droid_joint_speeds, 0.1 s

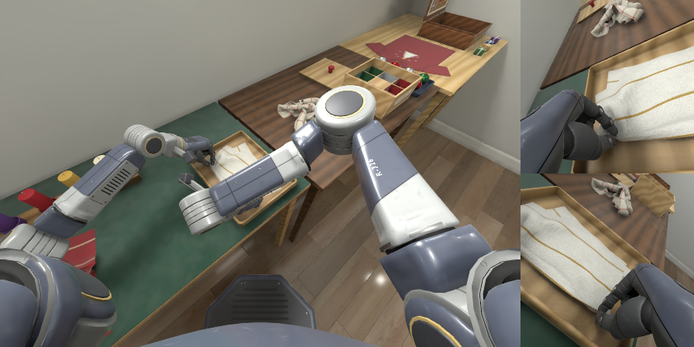R joints -16 89 -111 96 65 -103 157, 369 54 25, 10 5 -99, 75 -66 5, 0, tips 16 37 125, 17 50 125, 7 45 63, -10 43 56, -22 42 51. L joints 61 58 -84 96 64 -58 1, 522 180 24, -1 -12 -99, -86 52 -6, 0, tips 13 -45 124, 22 -55 126, 6 -45 63, -10 -43 56, -22 -42 51. Torso joints 468. Base. Head 0 55. Camera 105 2 559, 57 0 -82, 0 -100 0

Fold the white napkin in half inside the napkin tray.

[0.19, 0.17, 0.10, 0.15, 0.06, -0.10, -0.13, 1.00, 0.000, 0.000, 0.000, 0.000, 0.000, 0.000, 0.000, 0.000, 0.000, 0.000, 0.000, 0.000, 0.000, 0.000, 0.000, -0.25, 0.17, 0.19, -0.05, 0.11, -0.10, 0.07, 1.00, 0.000, 0.000, 0.000, 0.000, 0.000, 0.000, 0.000, 0.000, 0.000, 0.000, 0.000, 0.000, 0.000, 0.000, 0.000, -0.001, 0.000, 0.000, 0.00, 0.00, 0.00]
